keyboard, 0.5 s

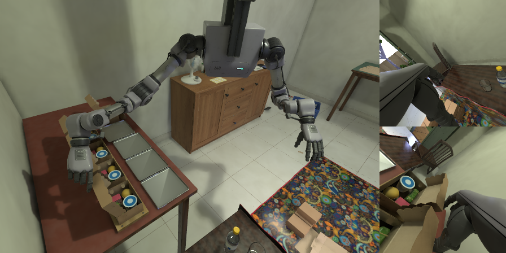R -374 622 469, -24 95 -19, 51 -4 -86, 50, tips 15 2 124, 24 91 126, 5 43 74, -11 40 66, -27 38 60. L 576 626 678, 1 98 -18, -3 18 98, 96, tips 15 12 123, 26 -105 124, 5 -106 125, -16 -106 122, -40 -102 103. Base. Camera 1583, 3 59 81, 100 -5 0

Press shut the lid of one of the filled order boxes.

R> d45 r7 w36
